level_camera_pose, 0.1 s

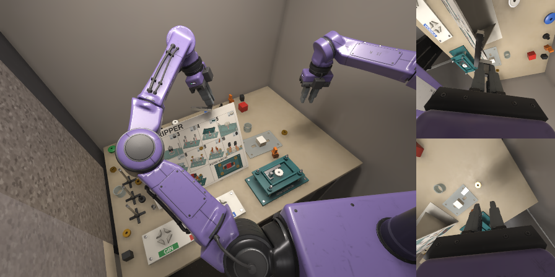R 369 514 620, 0 100 0, 99 0 -10, 21. L -24 431 542, 33 94 -5, 16 -1 99, 11. Base. Camera 747, -5 77 64, 100 7 0
R592629405500600500599500490021 L494608385533594495516499599011 B500500500

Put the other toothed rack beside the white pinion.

L509612378535594499504500600000
